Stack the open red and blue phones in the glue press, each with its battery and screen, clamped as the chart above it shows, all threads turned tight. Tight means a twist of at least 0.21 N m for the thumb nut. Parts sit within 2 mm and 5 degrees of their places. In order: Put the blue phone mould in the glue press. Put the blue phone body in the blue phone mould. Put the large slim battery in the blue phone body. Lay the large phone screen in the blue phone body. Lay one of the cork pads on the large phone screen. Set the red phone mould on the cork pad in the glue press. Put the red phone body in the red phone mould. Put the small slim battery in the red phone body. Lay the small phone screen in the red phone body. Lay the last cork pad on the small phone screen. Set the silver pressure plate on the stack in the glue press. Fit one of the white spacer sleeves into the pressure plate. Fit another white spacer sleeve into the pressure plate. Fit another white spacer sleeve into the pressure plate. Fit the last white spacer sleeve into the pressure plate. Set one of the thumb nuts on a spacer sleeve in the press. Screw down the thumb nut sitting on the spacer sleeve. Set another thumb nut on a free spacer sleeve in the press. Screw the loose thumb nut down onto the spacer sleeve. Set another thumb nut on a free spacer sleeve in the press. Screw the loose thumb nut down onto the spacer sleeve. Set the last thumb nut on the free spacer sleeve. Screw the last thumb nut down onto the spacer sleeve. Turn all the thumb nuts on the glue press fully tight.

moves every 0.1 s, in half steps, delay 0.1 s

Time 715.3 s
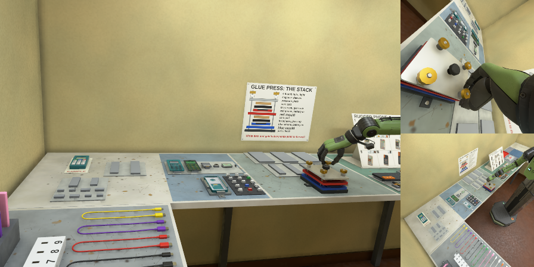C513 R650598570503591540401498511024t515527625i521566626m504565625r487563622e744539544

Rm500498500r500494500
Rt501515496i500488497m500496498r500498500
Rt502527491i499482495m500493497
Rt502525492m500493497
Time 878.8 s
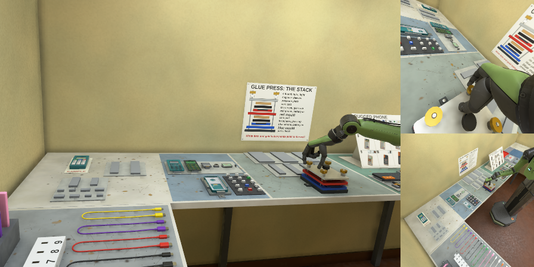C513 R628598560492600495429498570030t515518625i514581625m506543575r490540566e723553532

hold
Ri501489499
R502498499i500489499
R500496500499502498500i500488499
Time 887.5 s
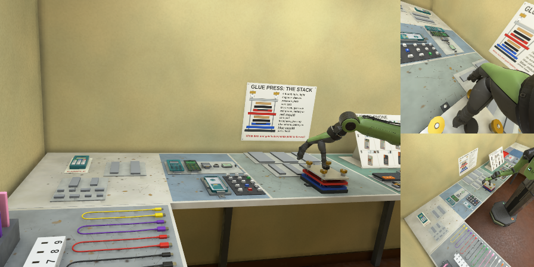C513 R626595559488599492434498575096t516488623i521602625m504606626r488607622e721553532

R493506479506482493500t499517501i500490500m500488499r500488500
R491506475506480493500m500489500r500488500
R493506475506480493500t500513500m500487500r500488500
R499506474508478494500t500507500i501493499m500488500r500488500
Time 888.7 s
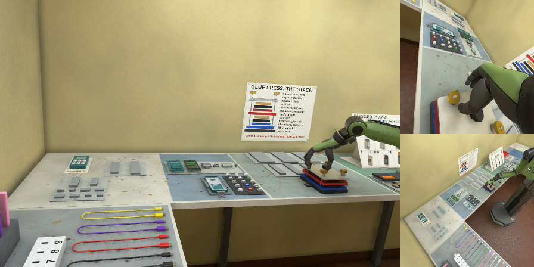C513 R631599549501600505411499545054t515513624i521582626m504583625r488583622e725555522

hold
R501500502
R501500502
R500500504500502500500
R497500508
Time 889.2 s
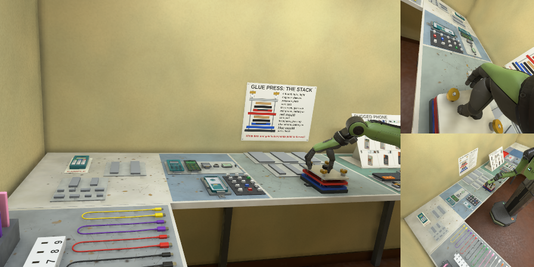C513 R631599550501600506411499545056t515511624i521582626m504583625r488583622e725554523

R495500509500504500500
R492500508
R491500509r499502500
R491500509r498504500
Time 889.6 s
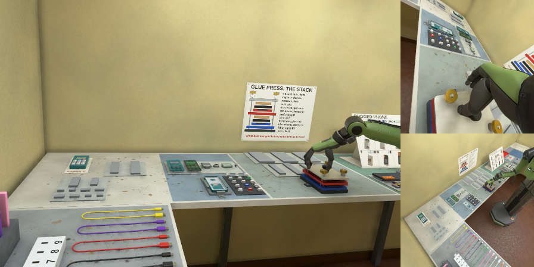C513 R630599551501600505412499547056t515511624i521582626m504583625r489579621e724554524

R490500507r498507501
R492500506500502500500r497509501
R492500508r497511501
R494502507r497512501
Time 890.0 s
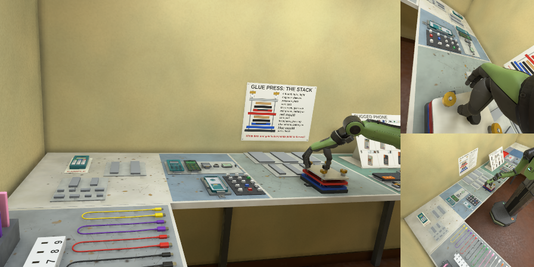C513 R629599552502600505412499548056t515511624i521582626m504583625r489576621e722555524

R494502507r497514500
R494502507r496515500
Rr496517500
R494502507r495519500
Rr495520500
Rr494522500
Rr494523500
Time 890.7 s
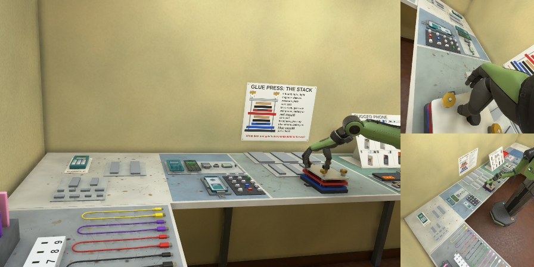C513 R629599552502600506412499548056t515511624i521582626m504583625r489576621e722555525

Rr493524499
Rr493525499
Rr492526499
Rr492527498
Rr492528498
Rr491528497
Rr491529497
Rr490529497
R489502514500502500500r490530497
R488502516r490530496
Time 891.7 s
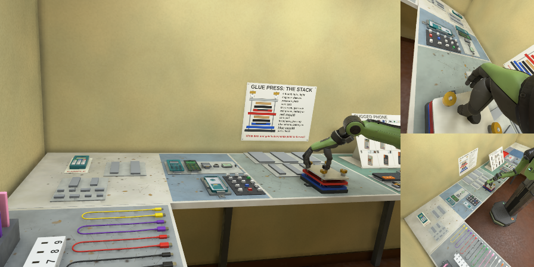C513 R629599552502600505412499548056t515511624i521582626m504583625r489578621e722555525

R488502518r489532496
R488502518501502502500
R488502518r488533496
R488502518r487534495
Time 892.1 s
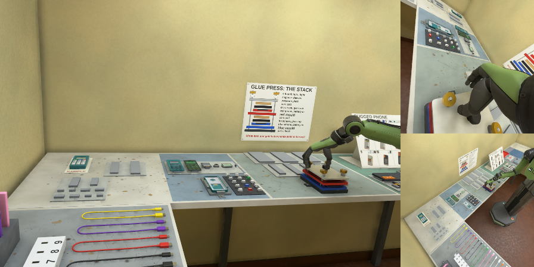C513 R629599552502600506413499549056t515511624i521582626m504583625r489578621e722555525

R488502518500502500500
Rr486534495
Rr486534495
Rr485534495
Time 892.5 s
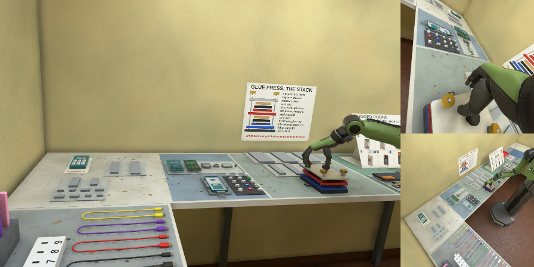C513 R629598552501600506413498549056t515511624i521582626m504583625r489579621e722555525

hold
hold
Rr503495501
Rr509480505
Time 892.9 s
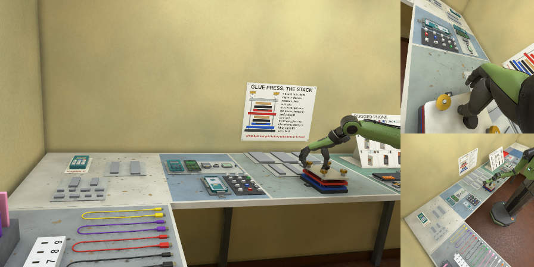C513 R628599555502600505413499549056t515511624i521582626m504583625r476610617e721555526

R500496491r510478504
Rr506484501
Rr503490500
Rr502490500
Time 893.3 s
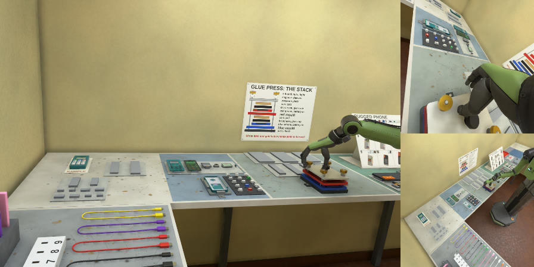C513 R628599554502600505413499549057t515511624i521582626m504583625r487589621e721555526

R500500500r501491500
R497500499r501491500
R495498502r501491500
R492496506501502502500
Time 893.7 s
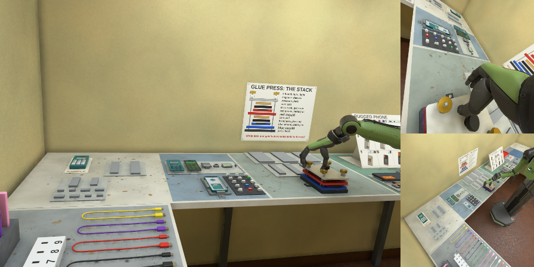C513 R627599554502600505413499549056t515511624i521582626m504583625r488582622e720555526

R492492506
R494486505500502500500r499498500
R500480509500506500500r499500500
R505480515500508500500r499502500
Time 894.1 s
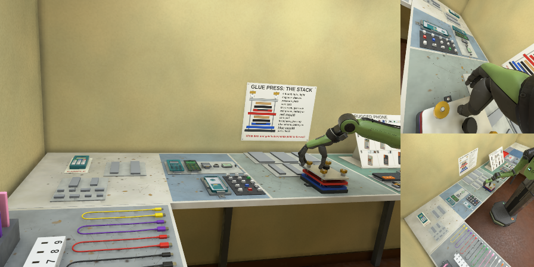C513 R626596556501600505414498551056t515511624i521582626m504583625r488578622e719555527

R509482520500510500500r500504500
R513488525500512500500r500504500
R514494527500512500500r500503500
R515498524500510500500
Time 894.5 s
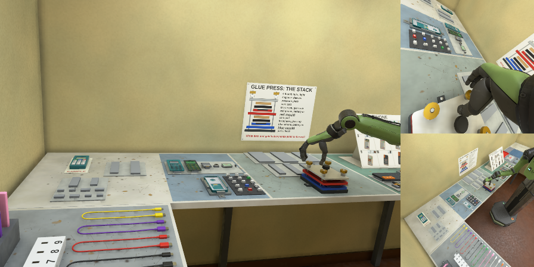C513 R628594560501600505419498558056t515511624i521582626m504583625r488582622e720553532

R513498520500508500500
R511498515500506500500
R507500510500504500500
hold
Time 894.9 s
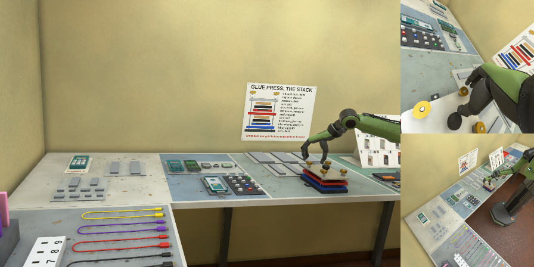C513 R630593564502600505422498562056t515511624i521582626m504583625r488582621e722552535

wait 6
R499500498
hold
hold
hold
R498498481500494500500
R496496462498488501500
